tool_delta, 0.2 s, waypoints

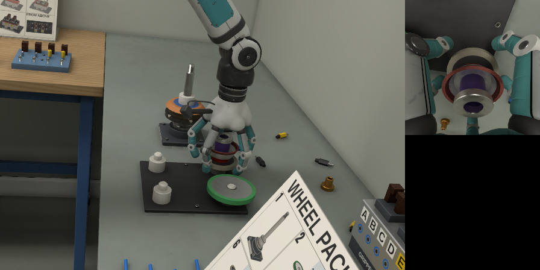R 116 521 971, 0 100 0, 54 0 84, 96, tips 0 -56 146, 53 -17 146, 33 45 146, -33 45 146, -53 -17 146. Base. Camera 1384, 6 43 90, 99 -14 0

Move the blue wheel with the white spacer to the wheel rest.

R500500496500500499501t500500500i500500500m500500500r500501500l500500500
